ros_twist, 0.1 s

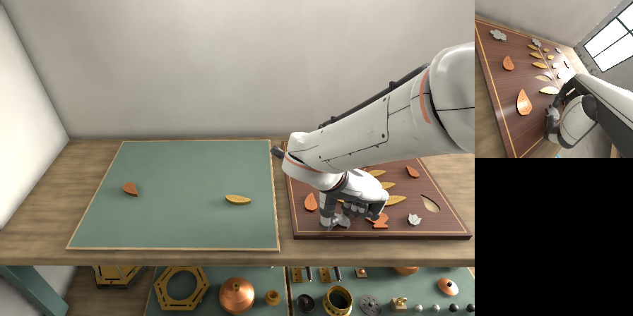R 451 90 23, -7 -8 -99, 71 -70 0, 12, tips 25 42 156, 26 88 157, 9 63 90, -14 60 80, -31 59 73. Base. Camera -35 213 605, 74 19 -65, 22 -97 -4

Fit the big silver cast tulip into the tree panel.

twist: {linear: {x: 0.009, y: -0.004, z: 0.005}, angular: {x: 0.00, y: 0.00, z: 0.00}}
gripper: {position: 0.000}
thumb: {thumb_x: 0.000, thumb_y: 0.000, thumb_z: 0.000}
index: {index_x: 0.000, index_y: 0.000, index_z: 0.000}
middle: {middle_x: 0.000, middle_y: 0.000, middle_z: 0.000}
ring: {ring_x: 0.000, ring_y: 0.000, ring_z: 0.000}
little: {little_x: 0.000, little_y: 0.000, little_z: 0.000}
cmd_vel: {linear: {x: 0.000, y: 0.000}, angular: {z: 0.00}}
